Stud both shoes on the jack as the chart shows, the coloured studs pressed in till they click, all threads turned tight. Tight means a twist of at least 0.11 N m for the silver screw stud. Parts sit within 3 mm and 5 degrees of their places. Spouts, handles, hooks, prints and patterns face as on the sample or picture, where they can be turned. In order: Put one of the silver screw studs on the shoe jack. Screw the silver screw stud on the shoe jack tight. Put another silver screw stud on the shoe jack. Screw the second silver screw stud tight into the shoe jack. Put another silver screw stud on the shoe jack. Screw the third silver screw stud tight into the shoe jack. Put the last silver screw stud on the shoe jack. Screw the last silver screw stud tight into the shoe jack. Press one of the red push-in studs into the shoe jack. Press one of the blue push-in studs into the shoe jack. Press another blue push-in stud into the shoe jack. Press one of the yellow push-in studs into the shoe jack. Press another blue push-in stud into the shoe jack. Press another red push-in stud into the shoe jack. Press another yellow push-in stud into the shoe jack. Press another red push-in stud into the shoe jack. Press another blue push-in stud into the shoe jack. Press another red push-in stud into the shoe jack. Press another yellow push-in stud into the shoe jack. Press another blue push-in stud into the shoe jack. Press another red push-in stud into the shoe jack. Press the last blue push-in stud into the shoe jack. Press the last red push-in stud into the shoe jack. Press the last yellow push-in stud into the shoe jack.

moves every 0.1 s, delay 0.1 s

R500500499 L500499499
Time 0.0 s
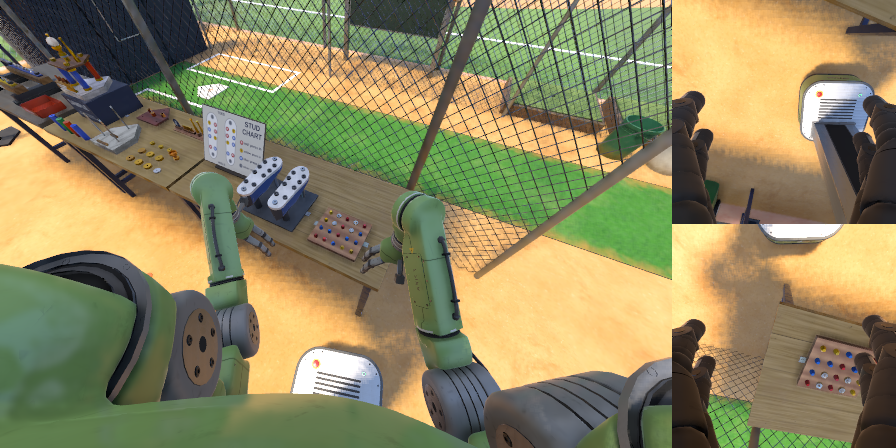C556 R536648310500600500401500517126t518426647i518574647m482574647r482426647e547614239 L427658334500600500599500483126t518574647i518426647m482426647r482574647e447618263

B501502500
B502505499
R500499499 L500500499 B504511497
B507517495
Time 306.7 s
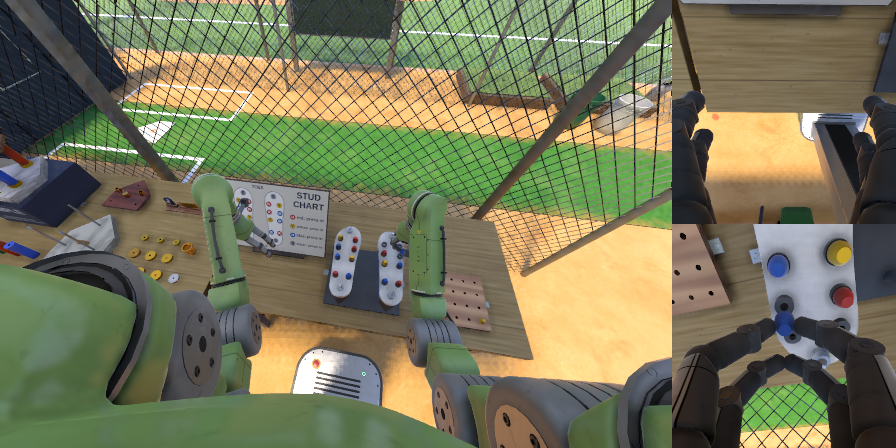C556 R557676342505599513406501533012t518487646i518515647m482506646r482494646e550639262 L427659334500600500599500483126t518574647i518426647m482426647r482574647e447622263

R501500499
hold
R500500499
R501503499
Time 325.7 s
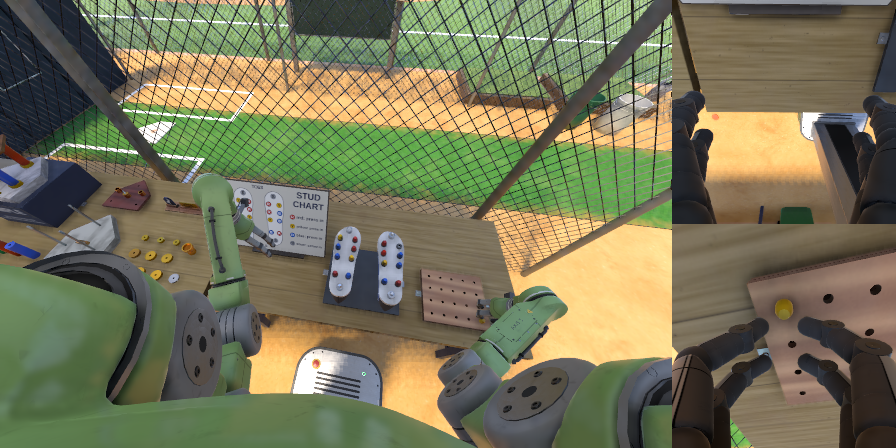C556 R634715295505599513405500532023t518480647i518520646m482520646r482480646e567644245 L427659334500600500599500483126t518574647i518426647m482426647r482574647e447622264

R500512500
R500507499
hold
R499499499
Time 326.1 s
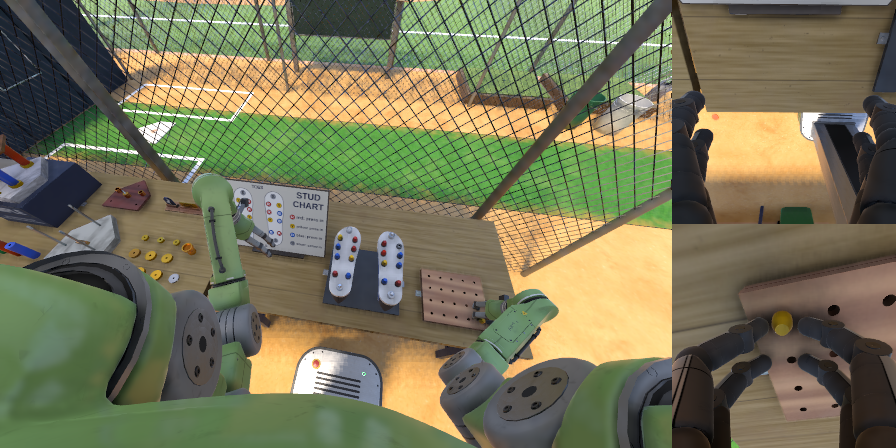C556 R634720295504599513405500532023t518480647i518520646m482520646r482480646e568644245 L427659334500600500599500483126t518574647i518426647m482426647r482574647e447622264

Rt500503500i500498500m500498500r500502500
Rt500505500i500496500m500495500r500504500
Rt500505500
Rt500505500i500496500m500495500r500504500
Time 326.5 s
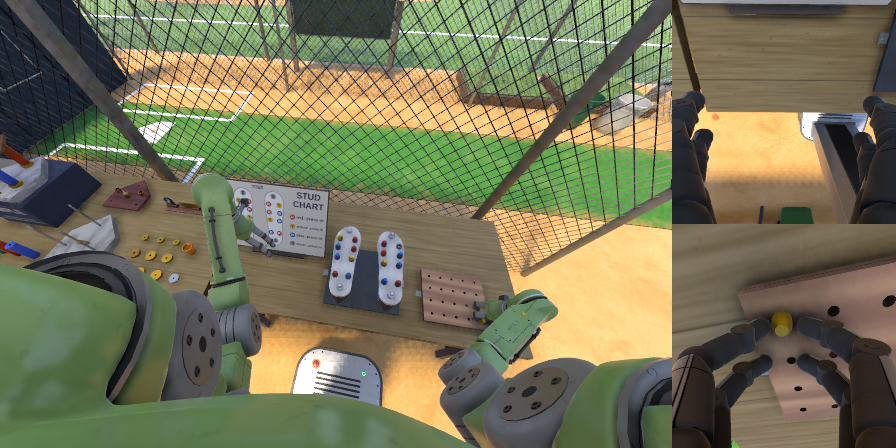C556 R634720295505599513405500532017t518484647i518517646m482518646r482483646e568644245 L427659334500600500599500483126t518574647i518426647m482426647r482574647e447622264

Rt500501500i500496500m500495500r500504500
Rt500499500i500501500m500495500r500504500
Ri500501500m500495500r500504500
Rm500495500r500504500
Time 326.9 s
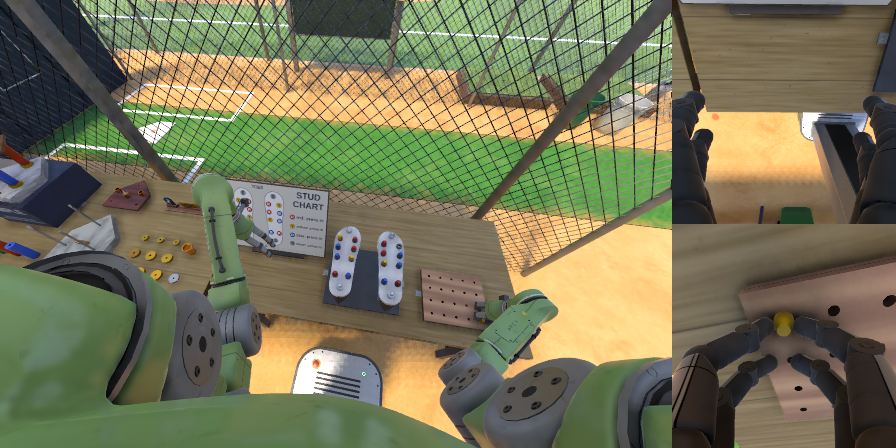C556 R634720295505599513405500532015t518484647i518516647m482513647r482486646e568644245 L427659334500600500599500483126t518574647i518426647m482426647r482574647e447622264

Rm500495500r500504500
Rm500495500r500504500
Rm500496500r500504500
Rm500497500r500504500
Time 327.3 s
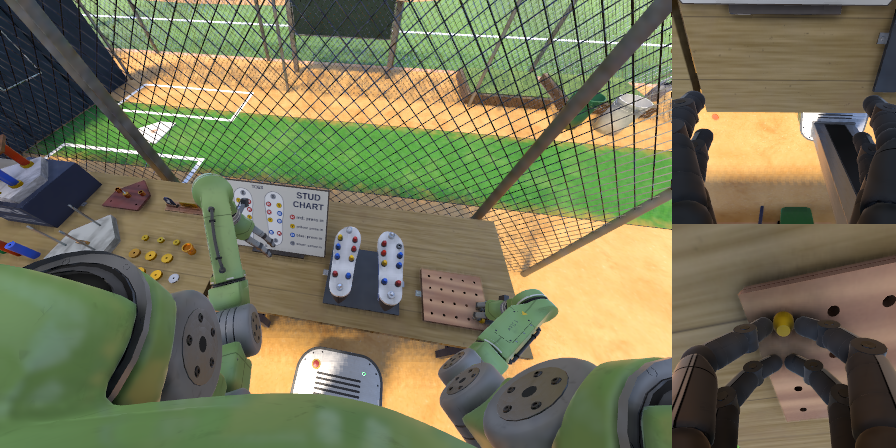C556 R634720295505599513405500532016t518484647i518517647m482507647r482491646e568644245 L427659334500600500599500483126t518574647i518426647m482426647r482574647e447622264

Rt500502499i500498499m500498499r500502499
Rt500506498i500493498m500493497r500506497
hold
hold
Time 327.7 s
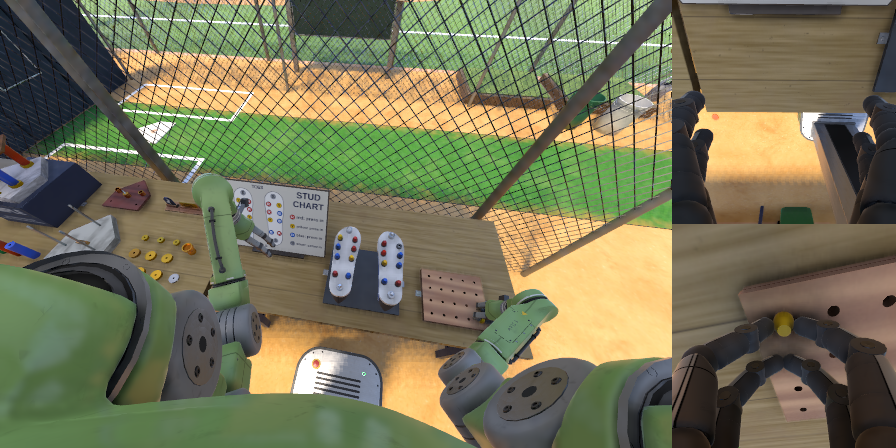C556 R634720295505599513405500532013t518486646i518515646m482505647r482493646e568644245 L427659334500600500599500483126t518574647i518426647m482426647r482574647e447622264

R500491499
R499481500
R497470502500501500500t500503499
R493463504500502500500
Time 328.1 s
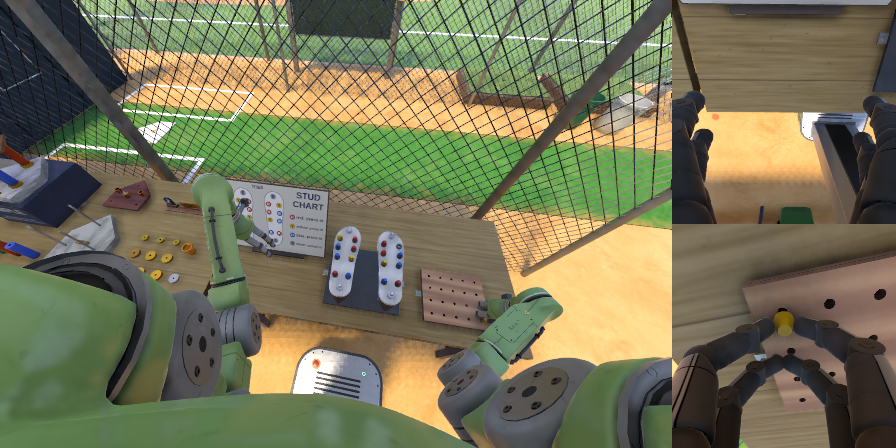C556 R634715295505599513405500533013t518486646i518515646m482505647r482493646e567644245 L427659334500600500599500483126t518574647i518426647m482426647r482574647e447622264

R483460512500503501500
R473462520500503501500
R466467526500503500500
R462473528500504500500
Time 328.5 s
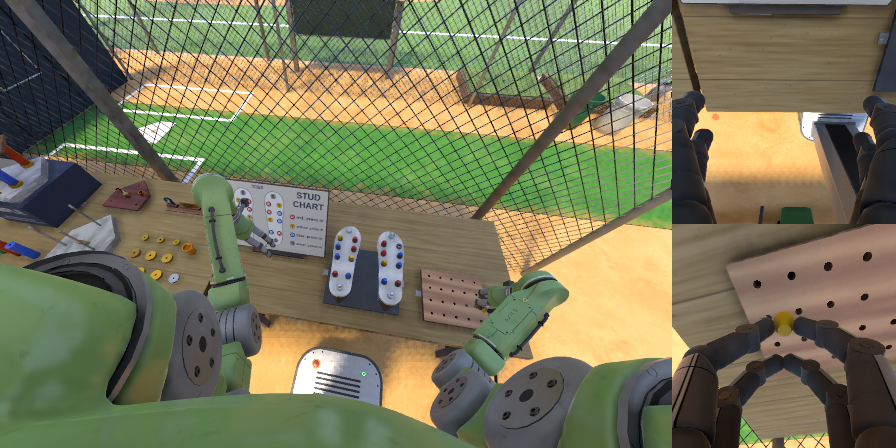C556 R626699302505599513407500537013t518486646i518515646m482505647r482493646e564644245 L427659334500600500599500483126t518574647i518426647m482426647r482574647e447622264

R460475529500504501500
R460476529500503501500
R461475530500503501500
R461476529500503501500
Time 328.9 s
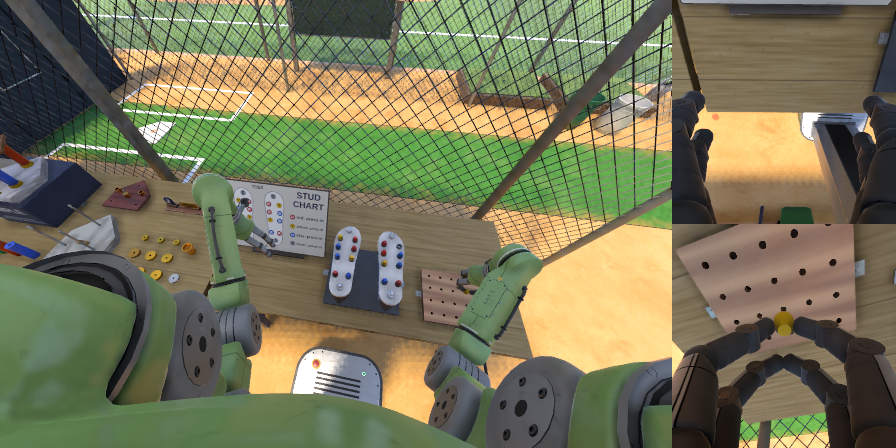C556 R607687316506599512409501542013t518486646i518515646m482505647r482493646e559643247 L427659334500600500599500483126t518574647i518426647m482426647r482574647e447622264

R461475529501503501500
R461476529501503501500
R461476529500503501500
R461477530500503501500
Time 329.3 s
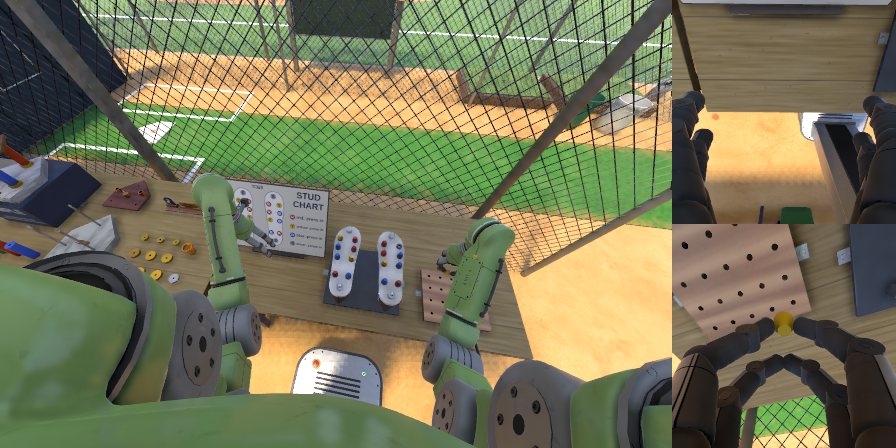C556 R592678327507599512411500546013t518486646i518515646m482505647r482493646e558641252 L427659334500600500599500483126t518574647i518426647m482426647r482574647e447622264

R460480530500503500500
R460482530500503500500
R458486530500503501500
R458492531501503501500
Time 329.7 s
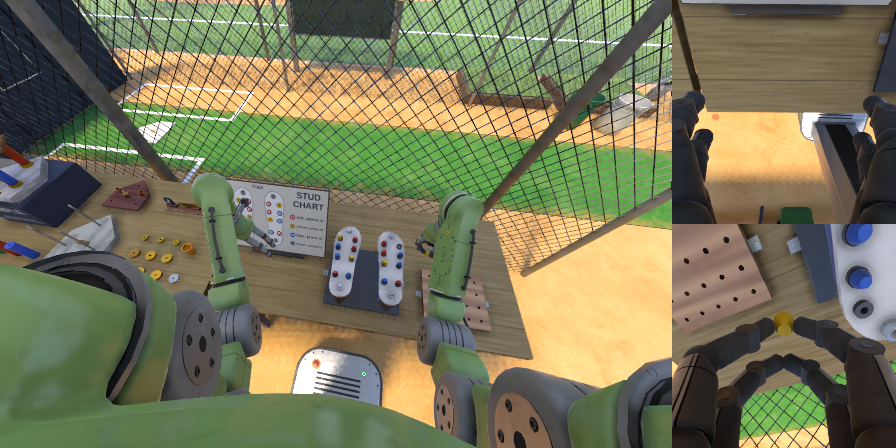C556 R573669342507599511414501551013t518486646i518515646m482505647r482493646e555636265 L427659334500600500599500483126t518574647i518426647m482426647r482574647e447622264

R462501528501503501500
R468509524501503500500
R480516514501503500500
R492519505501502501500
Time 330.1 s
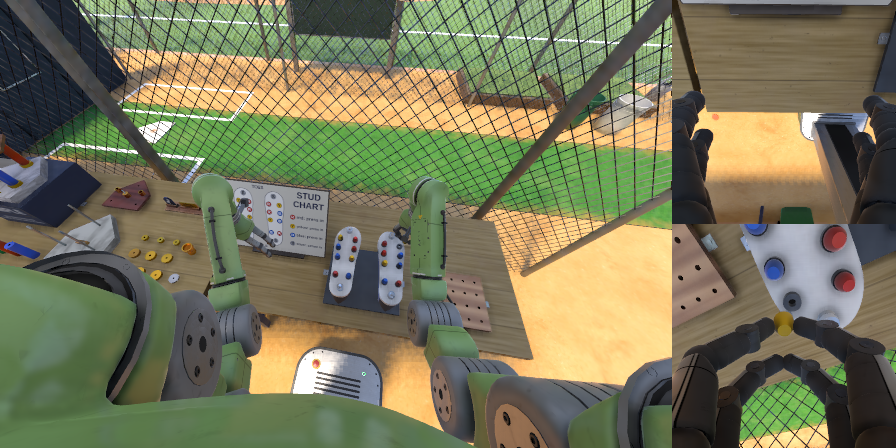C556 R560672351508599511416501554013t518486646i518515646m482505647r482493646e551635271 L427659334500600500599500483126t518574647i518426647m482426647r482574647e447622263

R499513500501501501500
hold
R501500498
hold
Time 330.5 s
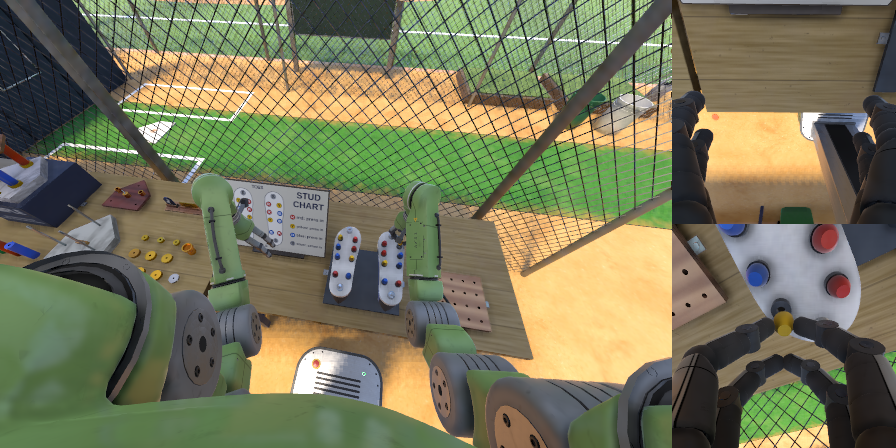C556 R559676352508599512417500556013t518486646i518515646m482505647r482493646e550636271 L427659334500600500599500483126t518574647i518426647m482426647r482574647e447622263

hold
hold
R501499499
R502499498
hold
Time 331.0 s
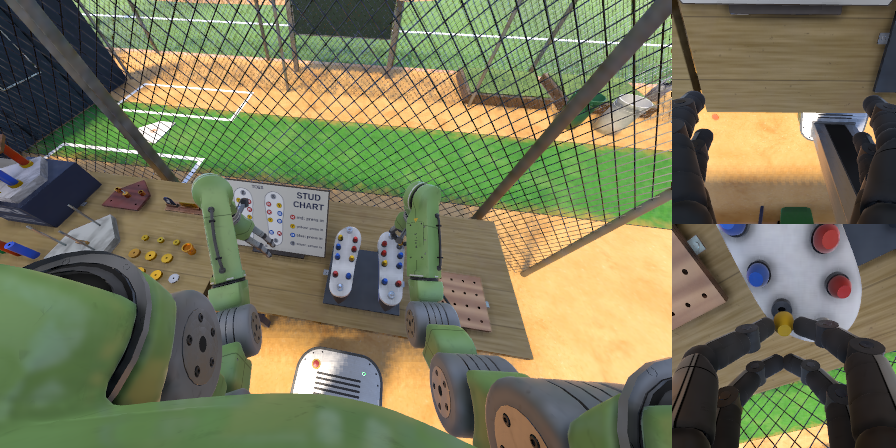C556 R559676352508599512417500555013t518486646i518515646m482505647r482493646e550636271 L427659334500600500599500483126t518574647i518426647m482426647r482574647e447622263

hold
hold
R500504499
R500507499
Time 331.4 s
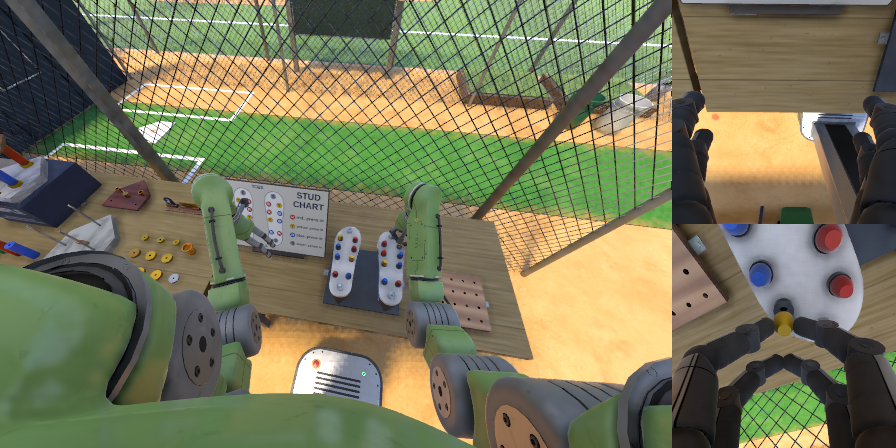C556 R559677352508599512417500555013t518486646i518515646m482505647r482493646e550636271 L427659334500600500599500483126t518574647i518426647m482426647r482574647e447622263

R500508499
R501507500
R501506499
R500505499
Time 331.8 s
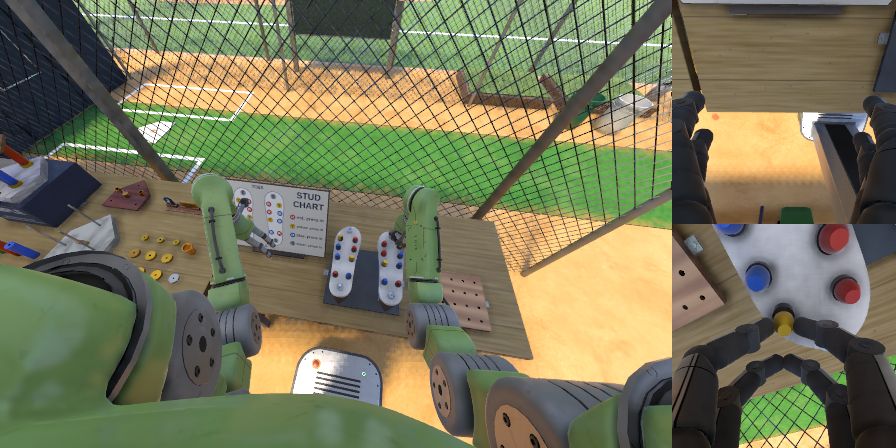C556 R559680352508599512417500555013t518486646i518515646m482505647r482493646e551637270 L427659334500600500599500483126t518574647i518426647m482426647r482574647e447622263

hold
hold
hold
R500503499t500508497i500488495m500488494r500511495
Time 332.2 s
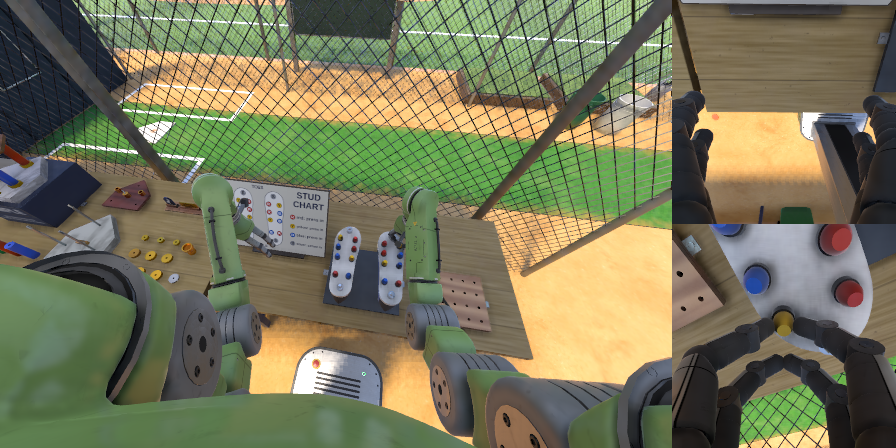C556 R559681352508599512417500555013t518486646i518515646m482505647r482493646e550637270 L427659334500600500599500483126t518574647i518426647m482426647r482574647e447622263

R500507499t500523488i500468481m500468478r500531480
R500509498t500538475i500451461m500453455r500547457
R500511498t500544465i500446447m500448439r500552441
R500514498
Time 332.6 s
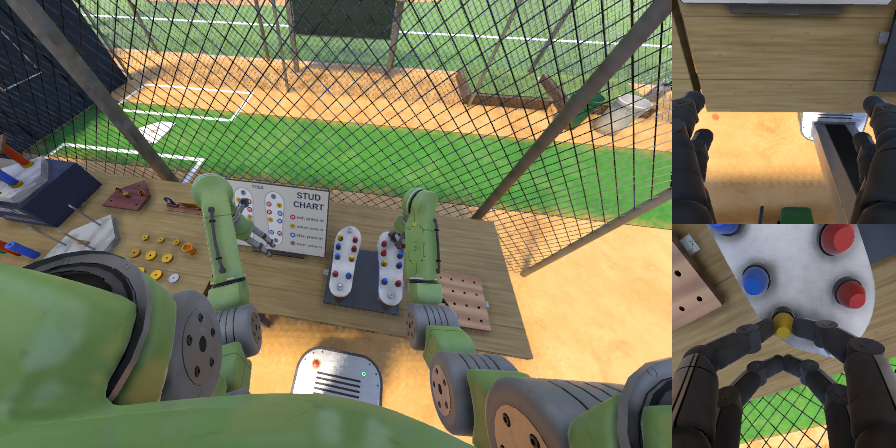C556 R559682353508599512417500555009t518487645i518513644m482503645r482495645e551637271 L427659334500600500599500483126t518574647i518426647m482426647r482574647e447622264

R500516498t500543465r500551443
R500518498t500543466i500447450
R500520498t500543468i500447451
R501520497
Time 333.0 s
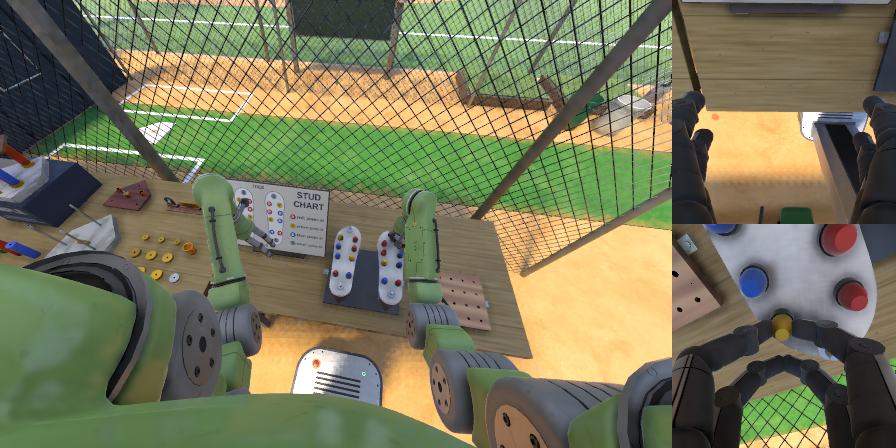C556 R559683354507599513417499555009t518486643i518511642m482503645r482495644e551637272 L427659335500600500599500483126t518574647i518426647m482426647r482574647e448622265

hold
R501515497i500448454
R501510497
R501506497
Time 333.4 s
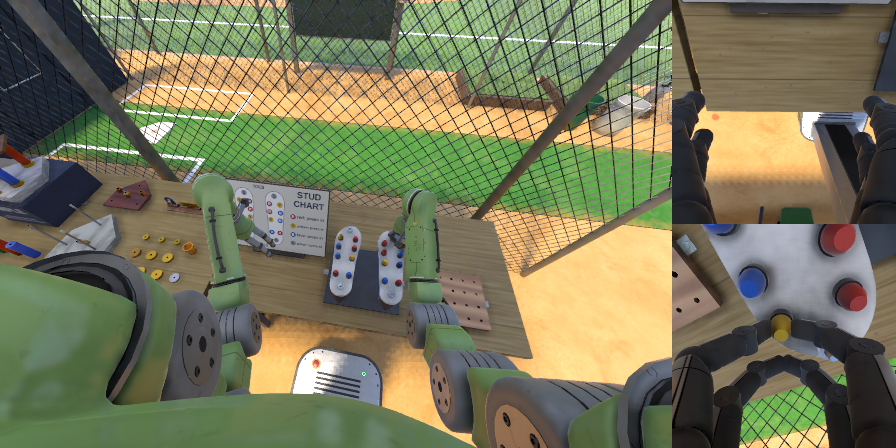C556 R559683354507599512417499555009t518486643i518511642m482503645r482495644e551637272 L427659334500600500599500483126t518574647i518426647m482426647r482574647e447622265

R501502497
R501498497
R501495497i500448452
R501494497
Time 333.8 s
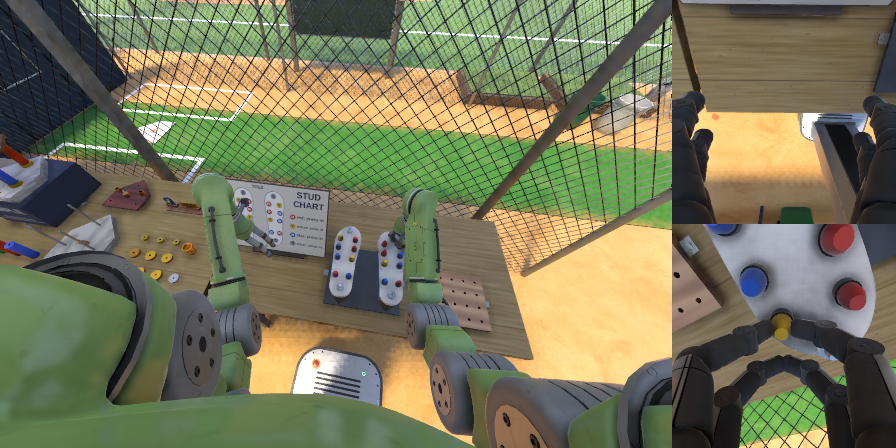C556 R559682352507599511417500555009t518486643i518512643m482503645r482495644e551637270 L427659334500600500599500483126t518574647i518426647m482426647r482574647e447622263

hold
hold
R500496498t500535478i500455466m500455459r500544461
R500497498t500513495i500481492m500481490r500519491
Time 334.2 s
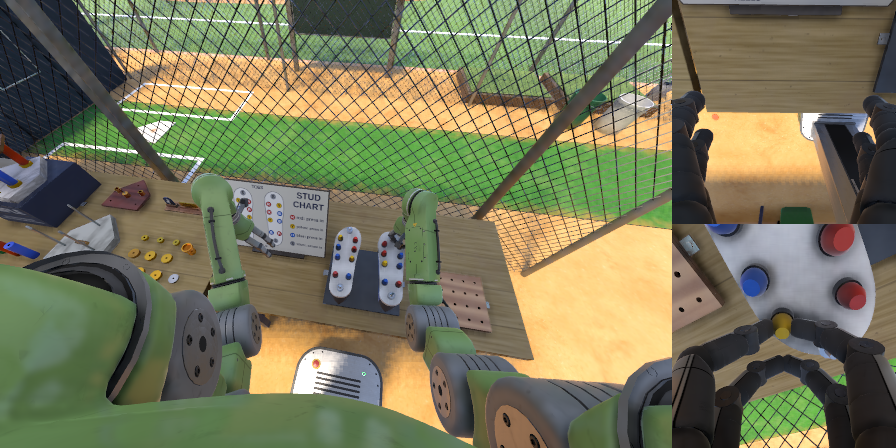C556 R559682352508599512417500556009t518486644i518512643m482503645r482495644e550637269 L427659333500600500599500483126t518574647i518426647m482426647r482574647e447621263

Rt500499500i500499500m500500501r500500501
R501496498t500498500i500500499m500501500r500499500
R501494498t500498499i500500499m500501499r500499499
R501491499t500498500i500500499m500501499r500499499
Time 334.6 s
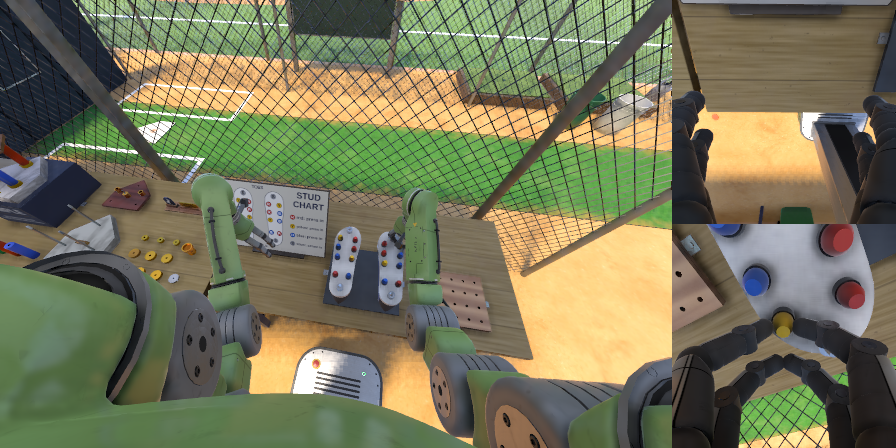C556 R559681352508599512417500556014t518484644i518515644m482506646r482492646e550637269 L427659333500600500599500483126t518574647i518426647m482426647r482574647e447622263

R501486499t500498500i500501500m500501499r500499499
R501480498i500502500m500502499r500498499
R508475493t500491502i500510502m500514501r500485501
R517473486t500485502i500517502m500524501r500479502
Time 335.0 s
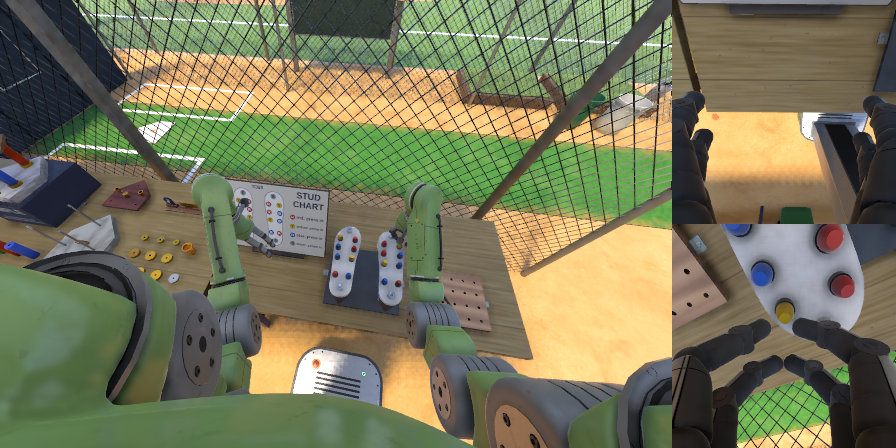C556 R560674352508599512417500555017t518482644i518515644m482508645r482491645e551636270 L427659334500600500599500483126t518574647i518426647m482426647r482574647e447622263

R527482477t500480502i500521502m500527501r500475502
R535493471i500516501m500520500r500482500
R540499468t500493500i500509501r500489500e511507481
R540500469t500499500e510507482
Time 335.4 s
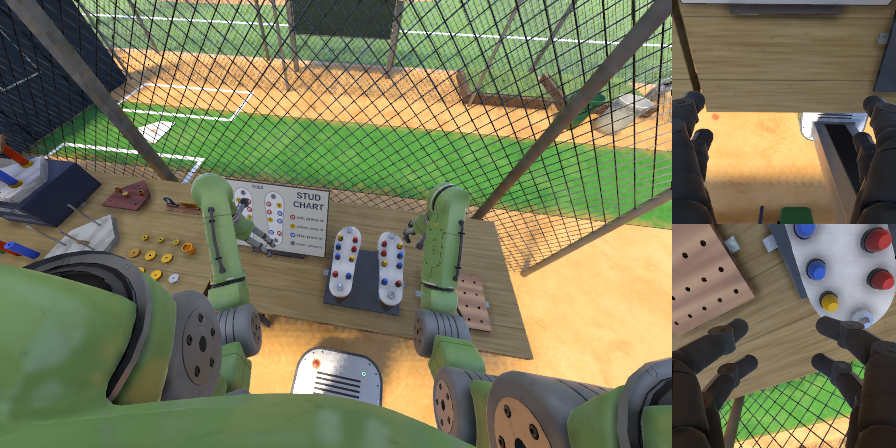C556 R572668342507599512417499555058t518462647i518536646m482535647r482465647e554636266 L427659334500600500599500483126t518574647i518426647m482426647r482574647e447622263

R536500471e508504483
R532500474e507502486
R525500480e505502491
R517500485
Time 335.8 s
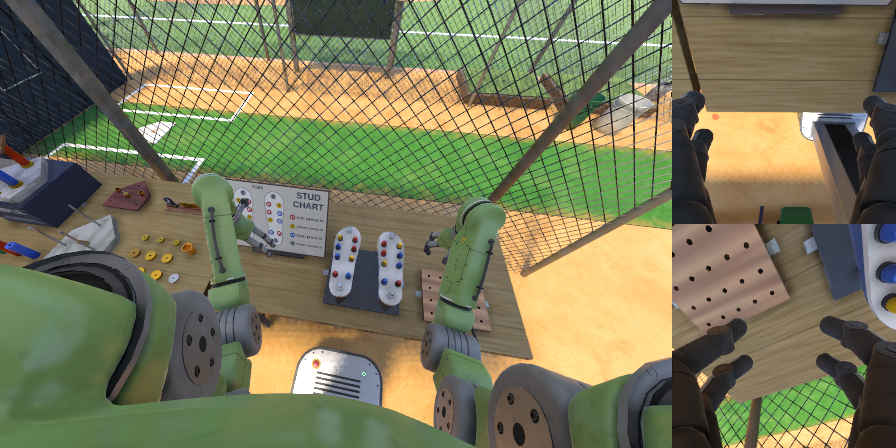C556 R587668331507599512417499555060t518462647i518538647m482537646r482462647e557639258 L427659334500600500599500483126t518574647i518426647m482426647r482574647e447622264

R509500492
hold
hold
R499499499
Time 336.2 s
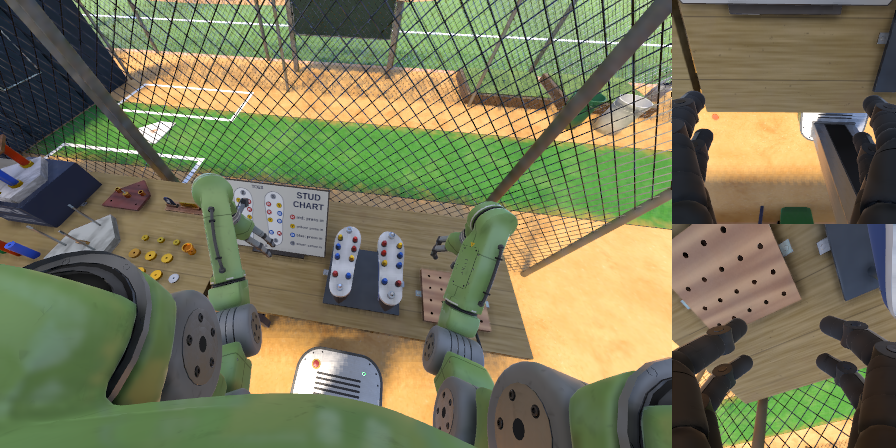C556 R590668328507599512417500555060t518462647i518538647m482537646r482462647e558639256 L427659334500600500599500483126t518574647i518426647m482426647r482574647e447622264

hold
hold
hold
hold
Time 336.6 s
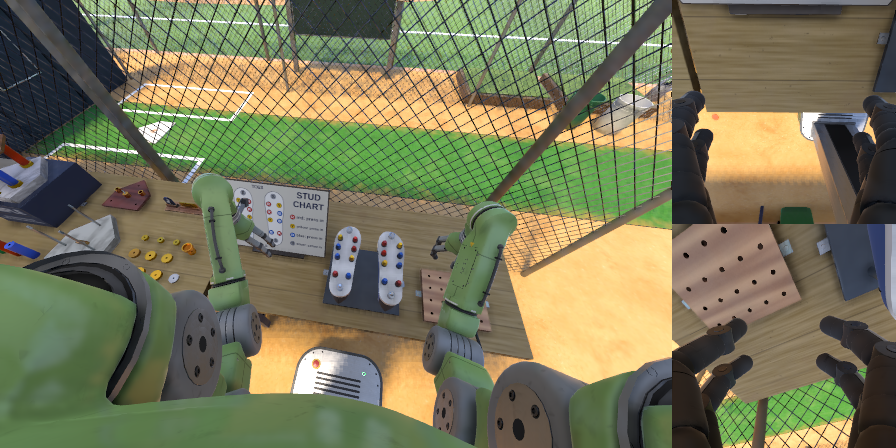C556 R590668328508599512417500555060t518462647i518538647m482537646r482462647e558639256 L427659334500600500599500483126t518574647i518426647m482426647r482574647e447622264

hold
hold
hold
hold
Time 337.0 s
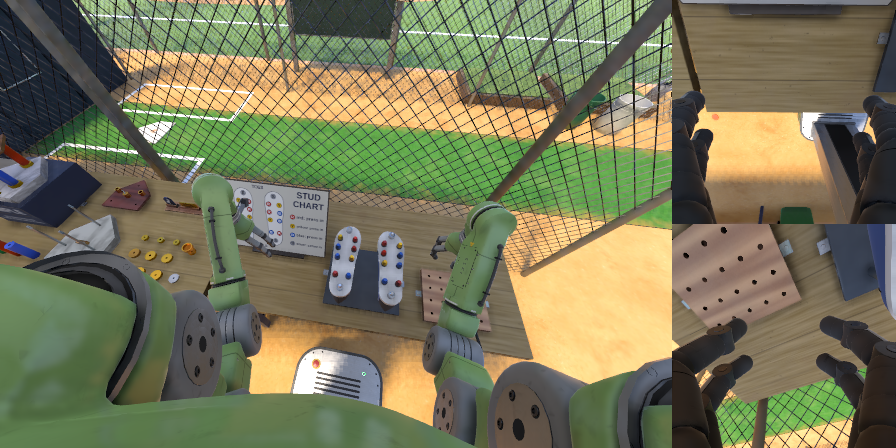C556 R590668328508599512417500555060t518462647i518538647m482537646r482462647e558639256 L427659334500600500599500483126t518574647i518426647m482426647r482574647e447622264

done
